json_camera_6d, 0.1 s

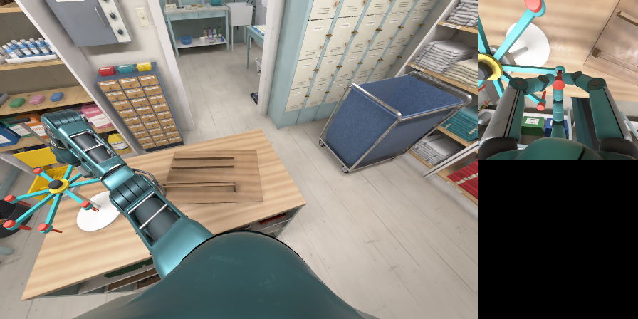R -528 40 594, -6 61 79, 99 15 -4, 15, tips 0 -15 151, 14 8 151, -14 8 152. Base. Head 3 52. Camera 1561, 0 -62 -79
{"arm": {"position": [-0.528, 0.040, 0.594], "rotation": [0.142, -0.780, 0.609, 0.988, 0.147, -0.043], "gripper": 0.015, "thumb": [0.000, -0.015, 0.151], "index": [0.014, 0.008, 0.151], "middle": [-0.014, 0.008, 0.152]}, "base": [0.000, 0.000, 0.000], "head": [0.059, 0.905]}

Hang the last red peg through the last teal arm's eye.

{"arm": {"position": [-0.528, 0.056, 0.616], "rotation": [0.143, -0.780, 0.609, 0.988, 0.148, -0.043], "gripper": 0.016, "thumb": [0.000, 0.008, 0.137], "index": [-0.017, -0.010, 0.127], "middle": [0.017, -0.011, 0.127]}, "base": [0.000, 0.000, 0.000], "head": [0.058, 0.905]}
